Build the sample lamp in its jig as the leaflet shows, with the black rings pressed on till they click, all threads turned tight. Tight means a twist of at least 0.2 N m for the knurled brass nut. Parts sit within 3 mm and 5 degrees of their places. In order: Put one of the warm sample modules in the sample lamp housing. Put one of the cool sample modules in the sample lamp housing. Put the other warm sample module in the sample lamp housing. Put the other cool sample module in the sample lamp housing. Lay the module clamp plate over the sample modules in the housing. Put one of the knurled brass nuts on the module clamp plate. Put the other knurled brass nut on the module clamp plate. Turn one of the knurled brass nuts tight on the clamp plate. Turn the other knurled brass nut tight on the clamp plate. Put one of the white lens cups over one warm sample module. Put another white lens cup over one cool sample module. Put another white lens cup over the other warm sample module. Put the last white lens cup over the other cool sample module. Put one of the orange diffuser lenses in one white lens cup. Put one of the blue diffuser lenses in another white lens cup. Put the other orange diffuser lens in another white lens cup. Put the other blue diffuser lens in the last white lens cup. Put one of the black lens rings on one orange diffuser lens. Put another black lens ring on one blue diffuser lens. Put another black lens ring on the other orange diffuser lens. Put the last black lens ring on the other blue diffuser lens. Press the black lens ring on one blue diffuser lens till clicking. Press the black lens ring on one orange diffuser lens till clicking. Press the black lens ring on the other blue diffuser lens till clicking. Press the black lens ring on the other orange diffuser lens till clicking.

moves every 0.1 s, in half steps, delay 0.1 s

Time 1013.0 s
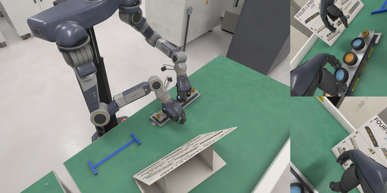C546 R532702404500600500584500446059t515510625i523584625m507584625r490540566l479539560e439677393 L546711452502600499479501598052t516487624i524419625m506419625r490457556l478459551e506664547

L498498500m500501500r500502504l500502504
L498494500502500500500i500501500m500501500r500502506l501502504
L498488500t500496500i500504500m500504500r500501506l501501505
L498482500500500504500t500494500i500503500m500502500l501500504
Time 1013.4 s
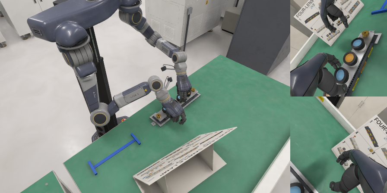C546 R532702404500600500584500446059t515510625i523584625m507584625r490540566l479539560e439677393 L546710452502600500479500598052t515487624i524420625m506420625r490460563l479461557e507664547

L500482500t501483498i499508500m500507499r500499500l500499500
L500488500500500502500t500495500i500503500m500503500r500500501l500499501
Lt501486497i499508499m500509499r500500498l500500499
Lt499508501i500497500m500498501r500501501l500500501
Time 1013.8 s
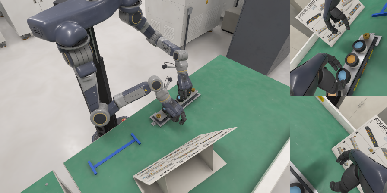C546 R532702404500600500584500446059t515510625i523584625m507584625r490540566l479539560e439677393 L546707452500600500479500598034t516476624i523426625m506426625r490460565l478461559e508663547

Lt499500501i500504501m500503501
Lt499500502i501510501m500509501
Lt500491500m500512500l501500501
Lt501493499i500503499m500503499l501500500
